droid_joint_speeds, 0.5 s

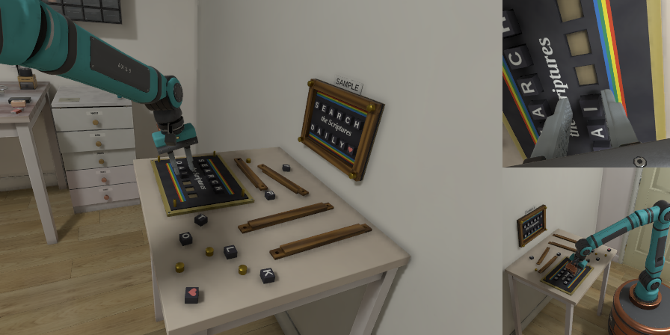R joints -61 1 113 -12 57 -35, 397 516 830, 23 5 -97, -95 -20 -23, 32. Camera 390 -291 1246, 22 87 -45, 97 -20 9

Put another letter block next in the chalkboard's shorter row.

[0.36, -0.19, 0.18, 0.17, 0.06, -0.43, 0.71]
